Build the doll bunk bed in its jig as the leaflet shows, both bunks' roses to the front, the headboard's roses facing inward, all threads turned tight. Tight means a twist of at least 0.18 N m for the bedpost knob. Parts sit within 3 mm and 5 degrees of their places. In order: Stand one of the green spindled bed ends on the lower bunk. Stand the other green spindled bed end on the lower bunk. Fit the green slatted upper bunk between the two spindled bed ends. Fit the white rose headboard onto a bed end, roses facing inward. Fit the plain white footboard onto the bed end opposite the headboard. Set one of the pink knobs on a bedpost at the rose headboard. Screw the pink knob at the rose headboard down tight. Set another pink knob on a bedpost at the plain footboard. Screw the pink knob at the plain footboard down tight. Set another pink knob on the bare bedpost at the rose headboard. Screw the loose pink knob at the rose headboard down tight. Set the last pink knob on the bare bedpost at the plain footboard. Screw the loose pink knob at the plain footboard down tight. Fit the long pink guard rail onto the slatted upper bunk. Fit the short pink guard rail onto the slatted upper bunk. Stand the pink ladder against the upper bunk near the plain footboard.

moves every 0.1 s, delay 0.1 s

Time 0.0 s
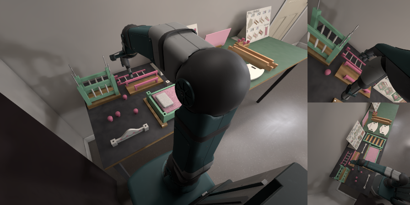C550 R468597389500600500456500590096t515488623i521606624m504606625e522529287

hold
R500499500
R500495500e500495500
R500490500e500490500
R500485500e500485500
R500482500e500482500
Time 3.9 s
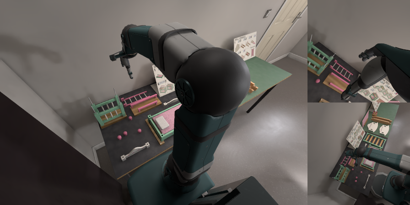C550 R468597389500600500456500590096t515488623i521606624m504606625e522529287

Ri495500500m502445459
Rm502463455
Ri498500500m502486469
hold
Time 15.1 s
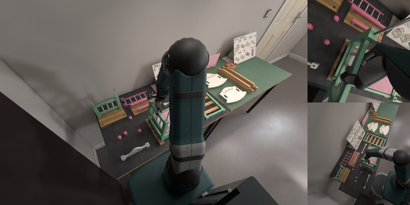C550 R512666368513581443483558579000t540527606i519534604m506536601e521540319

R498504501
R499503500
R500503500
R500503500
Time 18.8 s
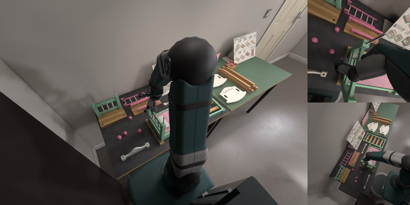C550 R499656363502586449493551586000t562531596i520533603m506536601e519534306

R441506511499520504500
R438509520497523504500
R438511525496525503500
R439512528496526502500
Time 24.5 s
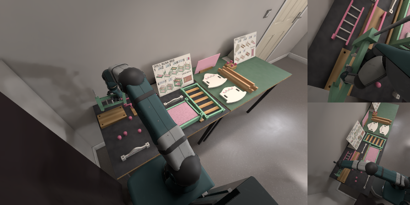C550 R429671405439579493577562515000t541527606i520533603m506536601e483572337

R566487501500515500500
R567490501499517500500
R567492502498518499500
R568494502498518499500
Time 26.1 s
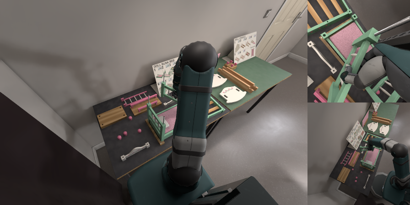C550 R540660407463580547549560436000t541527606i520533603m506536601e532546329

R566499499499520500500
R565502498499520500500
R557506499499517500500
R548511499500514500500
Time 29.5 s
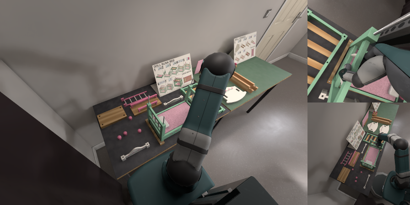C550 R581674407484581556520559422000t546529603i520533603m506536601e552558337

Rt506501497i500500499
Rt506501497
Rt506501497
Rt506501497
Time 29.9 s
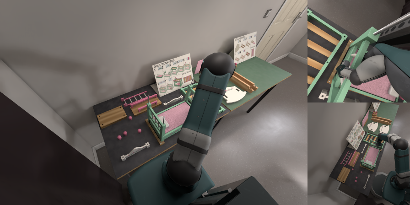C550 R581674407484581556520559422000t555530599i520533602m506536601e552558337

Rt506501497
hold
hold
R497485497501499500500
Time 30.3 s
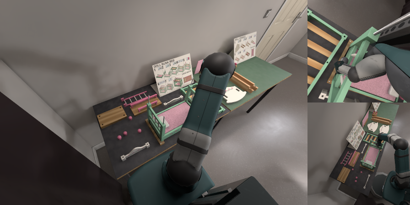C550 R581674407484581556520559422000t561531596i520533602m506536601e552558337

R494469492501496500500
R494454482503489499500
R498447473505482497500
R505445466506478496500
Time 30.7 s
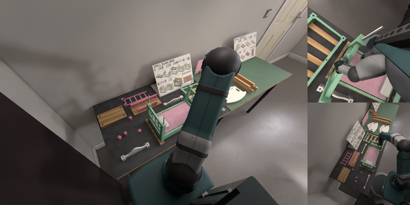C550 R579660401479579557529561426000t562531596i520533602m506536601e549550329

R512449462505477496500
R520461459502483497500
R527474457499490498500
R535486453497497500500
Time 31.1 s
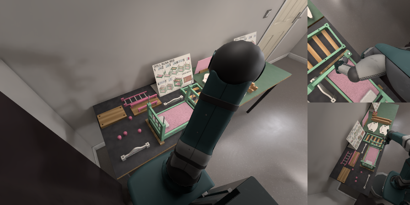C550 R584641385468577555551563441000t562531596i520533602m506536601e545536309

R540494449496501502500
R541499449495505503500
R539501453495506504500
R531502463496505503500
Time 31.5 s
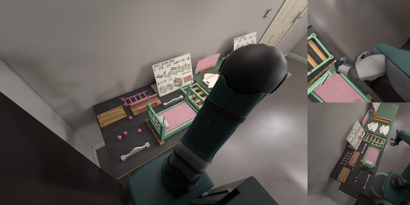C550 R599638364467579551548561436000t562531596i520533602m506536601e546534300

R522502474498504502500
R512501486499503501500
hold
hold
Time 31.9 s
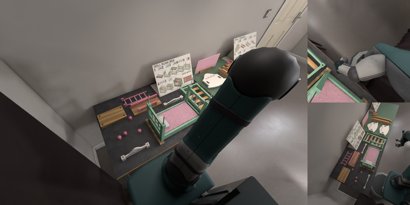C550 R607639355467580551543560433000t562531596i520533602m506536601e550534297

hold
Rt500499501i500502503
Rt497493511i501516516m499508508
Rt487478523i502542525m499526519
Rt471466525i501562517m500552523
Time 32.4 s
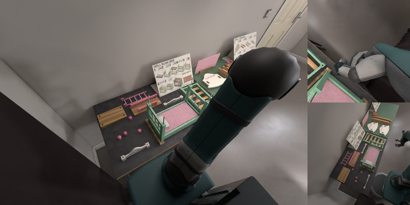C550 R607639355467580551543560433001t560526603i520544615m504541606e550534297

Rt461467515i502549505m501554514
Rt468479504i500529497m498540505
Rt482491499i499512497m499522499
Rt492497499i499505498
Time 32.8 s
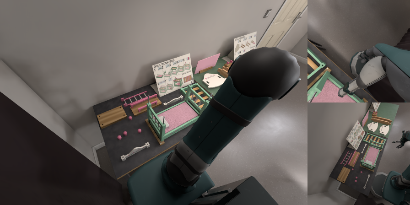C550 R607639355467580551543560433093t523491624i522601626m506597626e550534297

hold
B500500501
B500500506
B500500513
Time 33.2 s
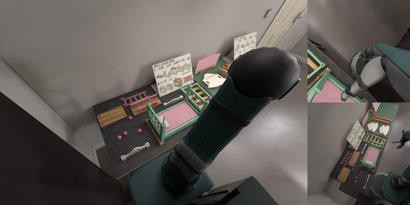C550 R607639355467580551543560433096t515488623i521605624m505606625e550534297

B500500520
R499500500 B500500526
B499500533
B499500540
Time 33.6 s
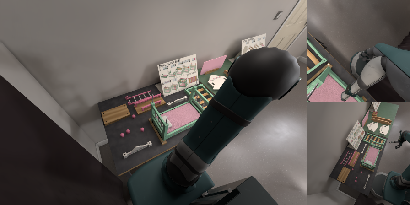C550 R607639355467580551543560432096t515488623i521606624m505606625e550534297

R500500500 B500500545
B500500551
B499500556
B499500562
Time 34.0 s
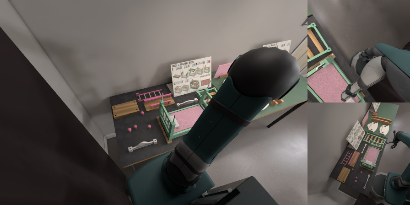C550 R607639355467580550543560432096t515488623i521606624m505606625e551534297

R500500500 B499500566
R499500501 B499500571
B499500574
B500500579
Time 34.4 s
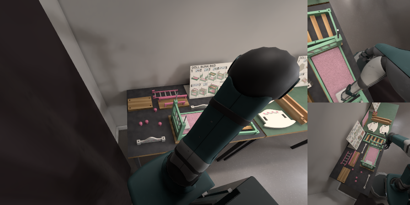C550 R607639355467580551543560432096t515488623i521606624m505606625e551534297

R500500500500499500500 B500500581
B499500583
B499500586
B499500587
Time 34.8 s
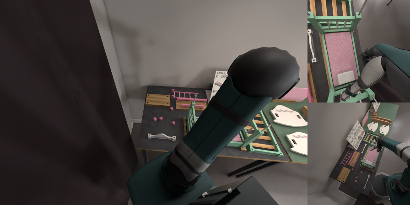C550 R607639355467580550543560433096t515488623i521606624m505606625e551534297

B499500588
B499500589
B499500589
B499500588
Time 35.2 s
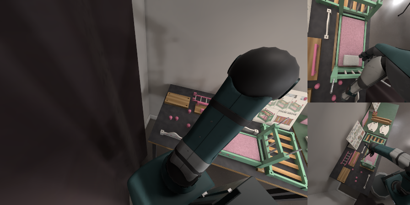C550 R607639355467580550543560433096t515488623i521606624m505606625e551534297

B499500587
B499500585
B499500583
B499500581
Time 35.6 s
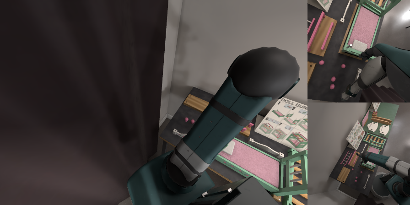C550 R607639355467580550543560433096t515488623i521606624m505606625e551534297

B499500577
B499500573
B499500569
B500500565
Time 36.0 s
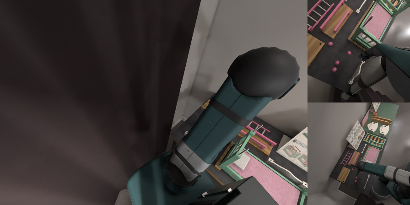C550 R607639355467580550543560433096t515488623i521606624m505606625e551534297

B500500559
B499500554
B499500548
B500500543
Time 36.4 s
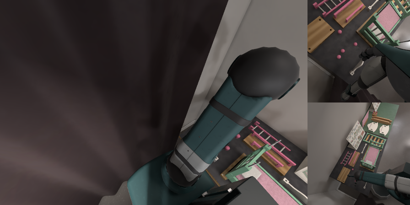C550 R607639355467580550543560433096t515488623i521606624m505606625e551534297

B500500537
R500500500 B499500530
B499500523
R501500498500501500500 B500500516
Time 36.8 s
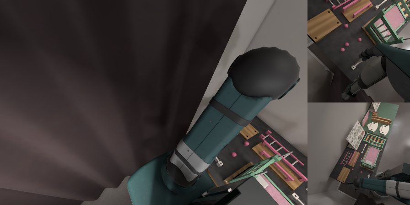C550 R607639355467580550543560433096t515488623i521606624m505606625e550534297

R501500500 B500500510
hold
B495500498
B487500493
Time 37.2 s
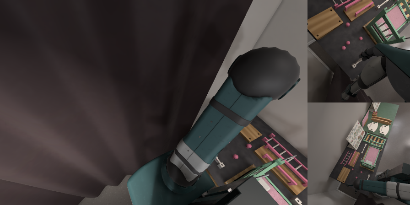C550 R607639355467580550543560432096t515488623i521606624m505606625e550534297

B478500488
B470500484
B462501480
B456501477
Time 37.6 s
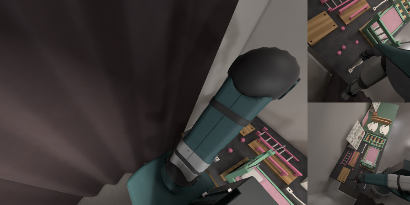C550 R607639355467580550543560432096t515488623i521606624m505606625e549534299

R501500498 B449501474
B443501472
B437502468
B434502466
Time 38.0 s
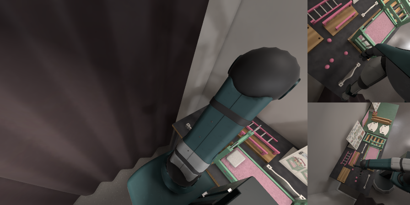C550 R607639355467580550543560432096t515488623i521606624m505606625e548534300

B430502465
B428502464
B427503462
B427503462
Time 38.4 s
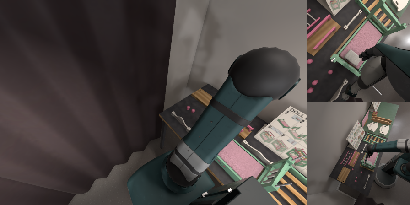C550 R607639355467580550543560432096t515488623i521606624m505606625e550534297

B426503464
B429502466
B431502466
B434502467
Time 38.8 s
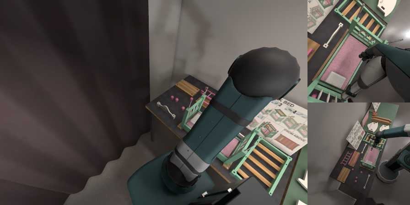C550 R607639355467580551543560433096t515488623i521606624m505606625e550534298

B439502469
B445502472
B451501476
B457501480
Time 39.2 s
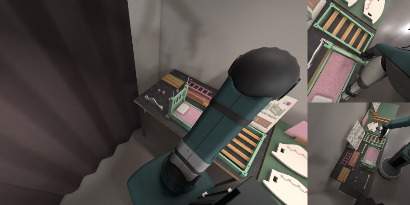C550 R607639355467580551543560433096t515488623i521606624m505606625e548534300

B464501482
R499500501 B472501485
B481500491
B490500496
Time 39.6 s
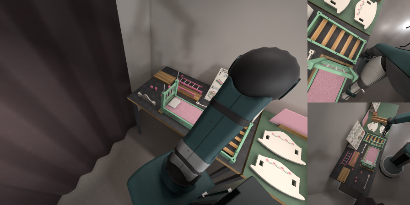C550 R607639355467580551543560433096t515488623i521606624m505606625e549534299

hold
hold
hold
hold
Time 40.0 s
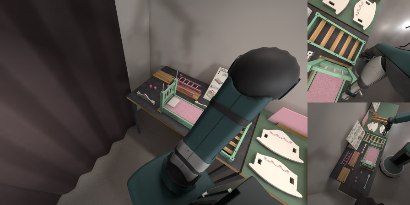C550 R607639355467580550543560432096t515488623i521606624m505606625e550534297

R510510498500499500500t500504501i500494501m500494500 B500500500
R520521496t500511501i500483501m500487500
R531532495500498500500t500513501m500487500
R537538493500497500500t500513500i500487500m499487500
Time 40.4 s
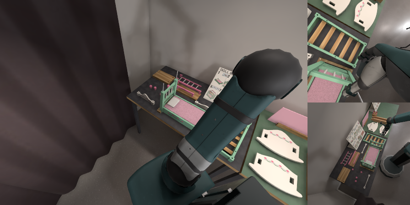C550 R613645354467580550543560433085t515496624i521593625m505597625e554536299

R540542492500496500500t500512500i500487500m499488500
R542544492500495499500t500512500i500487500m500488500
R543545492501495499500t500512500i500489500m500488500
R543544492501495499500t500511500i500495500m500489500
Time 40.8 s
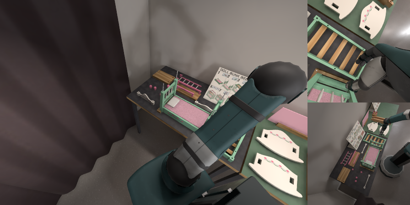C550 R629662350463580548548560436053t515511624i521577625m504581625e571546305

R542545492501495499500t500508500i500497500m500495500
R541546492500494499500t500503500m500497500
R540547492500494499500t500499500i500500501m500500501
R539547493500494499500t500508498i500494499m500496499
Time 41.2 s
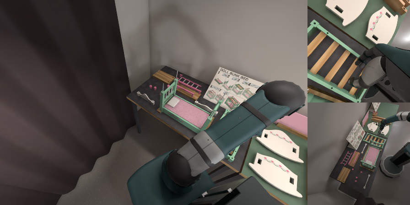C550 R647681347459580544553560440039t515520625i521573625m504574625e587562308

R534546494501495499500t500501500i500499500m500499500
R527544494501496499500t500501500
R517536496500497499500
R509527498t500499500
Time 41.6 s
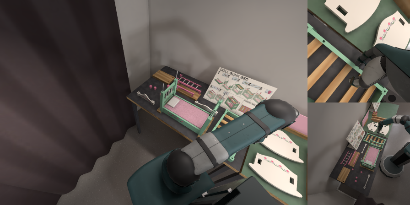C550 R659700344456580541557560444035t515522624i521572625m504572625e599582309

R503514500
hold
hold
hold
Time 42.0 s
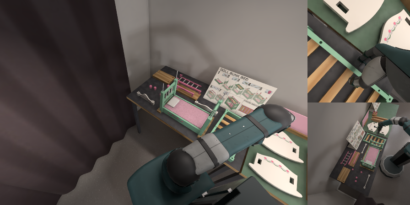C550 R661705344456580541558560445036t515521624i521572625m504572625e602589309

hold
R501511501
R501521502
R500523502
R500516501
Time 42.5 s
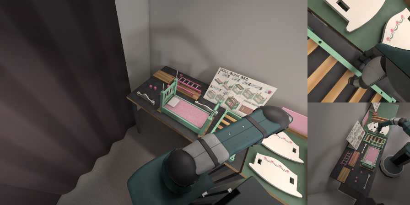C550 R661709344456580541558560445036t515521624i521572625m504572625e603593310

R499508500
hold
R500501500
hold
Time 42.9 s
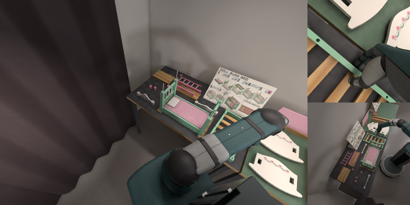C550 R661714344456580541558560445036t515521624i521572625m504572625e603596310

Rt500505500i500494500m500494500
Rt500503500i500498500m500499500
R500501500t501516496i500489497m500495498
R500502500t500503500i500495500m500495500
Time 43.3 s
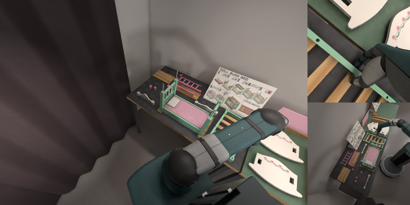C550 R661714344456580541558560445030t515524624i521568625m504569625e603596310

R500503500t500501501m500496501
Rt499494501i500504501m500497501
Rt500505499i500496499m500498499
Rt501516496i499489497m500496498
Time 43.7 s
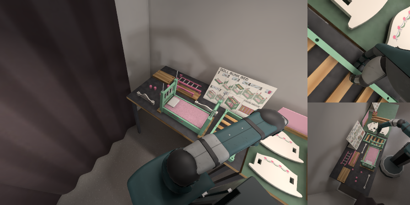C550 R661715344456580541558560445023t515527624i521565625m504565626e603597310

Rt501510498i500493498m500498499
Rt501510498i500493499m500495499
Rt501510497i500493498
R500498500500500500500t501512497i499491498m500494498
R500492500t501513496i499491497
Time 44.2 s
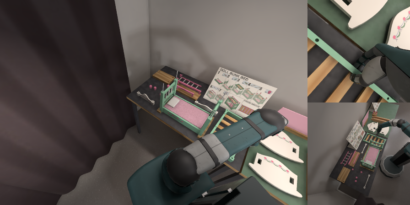C550 R661715344456580541558560445019t515530624i521562625m504564625e603597310

R500485500t501514496m501493498
R500481500t501516496i500490497
R500482499t501517495
R500487500t501518494i500489496m500493497
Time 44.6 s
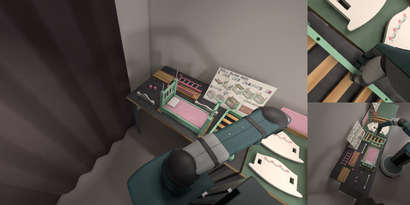C550 R661709344457580542558560445019t515529624i521562625m504564626e603593310

R500494499t502519494i499488496
Rt502520493
Rt502521493i499487496m500492497
R500497500t502522492i500487495
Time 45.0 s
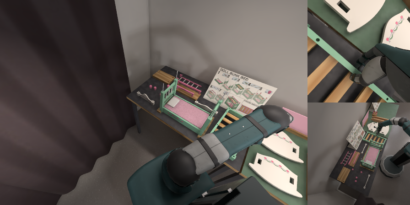C550 R661707344457580542558560445018t515530624i520562625m504564625e602591309

R500484501500499502500i500486495
R500468502t502523491i500485494m501491496
R501452503500498503500t502524491
R502442504499497505500t502524491i499484494
